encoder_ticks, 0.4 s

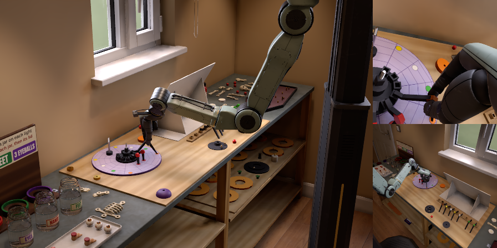R joints 6 15 90 -34 -83 58, 633 -159 87, 3 -4 -100, 40 -91 4, 0, tips 20 42 148, 22 67 151, 8 54 76, -13 52 68. Torso joints 689. Base. Camera 281 1857 979, 9 -92 -37, -100 -10 1
2112,2217,3071,1666,1098,2711,0,20,42,148,22,67,151,8,54,76,-13,52,68,689,0,0,2048

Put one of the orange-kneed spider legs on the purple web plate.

2112,2220,3087,1667,1084,2701,10,20,35,148,21,77,150,8,52,80,-13,50,73,689,0,0,2048
